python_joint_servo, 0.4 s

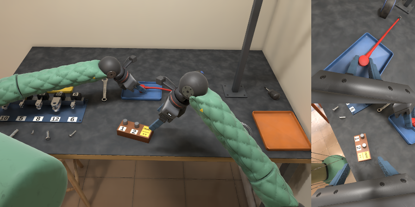R joints 48 43 -31 127 -91 96 -15, 621 -145 915, 7 54 -84, 99 -12 0, 84. L joints 78 34 -80 98 -110 55 16, 885 -23 824, 42 -51 -75, -77 -64 0, 27. Torso joints 492. Camera -53 -269 1601, 73 14 -67, 20 -98 1
right.servo_j([0.838, 0.758, -0.538, 2.221, -1.587, 1.677, -0.256])
right.gripper.move(0.084)
left.servo_j([1.363, 0.587, -1.391, 1.714, -1.922, 0.952, 0.276])
left.gripper.move(0.027)
torso.move(0.492)

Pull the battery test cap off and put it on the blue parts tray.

right.servo_j([0.876, 0.763, -0.518, 2.214, -1.541, 1.704, -0.241])
left.servo_j([1.372, 0.605, -1.384, 1.738, -1.913, 0.968, 0.281])
left.gripper.move(0.050)
